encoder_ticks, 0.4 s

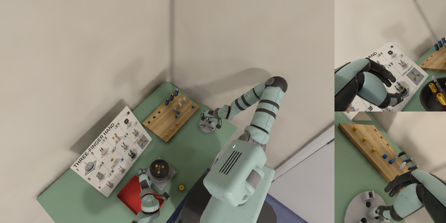R joints 23 112 -71 130 6 -31 117, 306 -443 881, 1 0 -100, 100 -10 1, 29, tips 13 19 104, 20 60 105, 5 60 105. L joints 62 62 -83 136 5 -56 119, 406 49 972, 29 -47 -83, -79 37 -48, 24, tips 13 -21 104, 18 -58 105, 4 -58 105. Torso joints 282. Base. Camera 130 259 2086, 30 -44 -85, -84 -54 -1
2312,3325,1244,3533,2121,1700,3375,29,13,19,104,20,60,105,5,60,105,2751,2757,1101,3594,2106,1406,3403,24,13,-21,104,18,-58,105,4,-58,105,282,0,0,2048

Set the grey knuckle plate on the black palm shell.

2285,3291,1220,3486,2007,1711,3453,29,13,19,104,20,60,105,5,60,105,2751,2757,1101,3594,2107,1406,3403,24,13,-21,104,18,-58,106,4,-58,105,282,0,0,2048
